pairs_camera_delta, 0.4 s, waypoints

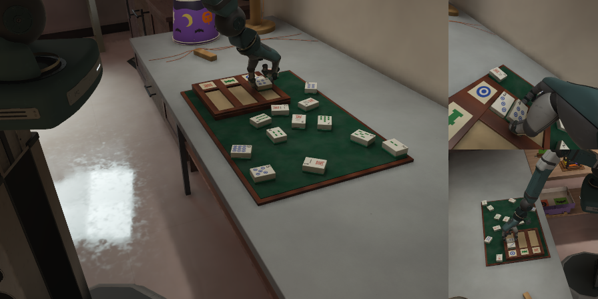R 111 -193 1224, -2 75 67, 94 -22 28, 26, tips 15 19 125, 15 74 125, 6 44 63. Base. Camera 1412, -6 -85 -53

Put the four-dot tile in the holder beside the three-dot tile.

position x=-2 y=+0 z=+8 rotation rx=+1.1 ry=+0.7 rz=-0.5 grip=-15 thumb thumb_x=+1 thumb_y=+11 thumb_z=-2 index index_x=+1 index_y=-10 index_z=-1 middle middle_x=+0 middle_y=+0 middle_z=+0 | base forward=+0 left=+0 turn_left=+0.0
